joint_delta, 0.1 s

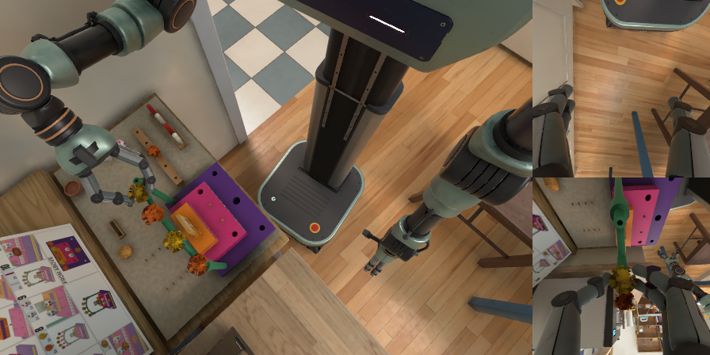R joints -1 23 116 57 -97 -149, 424 -193 1090, 12 55 -83, -98 21 0, 26, tips 0 -21 145, 12 23 146, -12 22 147. L joints -7 6 28 -2 -24 2, 144 334 624, -4 12 -99, -100 1 4, 126, tips 0 75 145, 12 -74 147, -12 -74 147. Torso joints 930. Base. Camera 367 114 1592, -20 -23 -95, -59 80 -7

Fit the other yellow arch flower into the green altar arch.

R500500500500500500498m500500500 B500500500
